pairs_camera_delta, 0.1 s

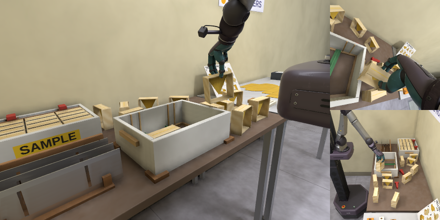R 211 -147 753, 18 90 39, -24 -35 91, 35, tips 15 21 124, 23 71 125, 7 71 125, -10 43 56, -22 41 51. Base. Camera 1145, -5 -95 -31

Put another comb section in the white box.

position x=-30 y=+15 z=-40 rotation rx=-1.3 ry=-15.6 rz=-6.9 grip=-15 thumb thumb_x=+1 thumb_y=+11 thumb_z=-2 index index_x=-1 index_y=-6 index_z=-1 middle middle_x=+0 middle_y=-5 middle_z=-1 ring ring_x=+0 ring_y=+0 ring_z=+0 little little_x=+0 little_y=+0 little_z=+0 | base forward=+0 left=+0 turn_left=+0.0
